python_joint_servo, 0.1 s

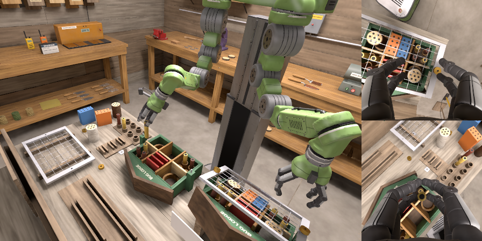R joints -31 -8 51 73 109 124 -80, 539 -48 1043, 43 -26 -86, -51 -86 0, 0, tips 18 -6 146, 18 7 146, -18 16 146, -18 -16 146. L joints 59 -16 74 60 75 -165 -41, 289 541 1061, 0 0 -100, -54 84 0, 70, tips 19 43 147, 18 -43 147, -18 -43 147, -18 43 147. Torso joints 834. Base. Camera 823 663 1581, -46 -67 -57, -85 52 7
right.servo_j([-0.549, -0.136, 0.894, 1.277, 1.911, 2.172, -1.403])
right.gripper.move(0.000)
right.move_thumb(0.018, -0.006, 0.146)
right.move_index(0.018, 0.007, 0.146)
right.move_middle(-0.018, 0.016, 0.146)
right.move_ring(-0.018, -0.016, 0.146)
left.servo_j([1.025, -0.284, 1.300, 1.049, 1.313, -2.880, -0.718])
left.gripper.move(0.070)
left.move_thumb(0.019, 0.043, 0.147)
left.move_index(0.018, -0.043, 0.147)
left.move_middle(-0.018, -0.043, 0.147)
left.move_ring(-0.018, 0.043, 0.147)
torso.move(0.834)
base.move(0.000, 0.000, 0.000)

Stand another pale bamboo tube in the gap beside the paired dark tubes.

right.servo_j([-0.624, -0.055, 0.807, 1.214, 1.931, 2.122, -1.279])
right.move_thumb(0.018, -0.003, 0.145)
right.move_index(0.018, 0.003, 0.145)
right.move_middle(-0.018, 0.011, 0.145)
right.move_ring(-0.018, -0.011, 0.145)
left.servo_j([1.025, -0.286, 1.303, 1.049, 1.314, -2.881, -0.717])
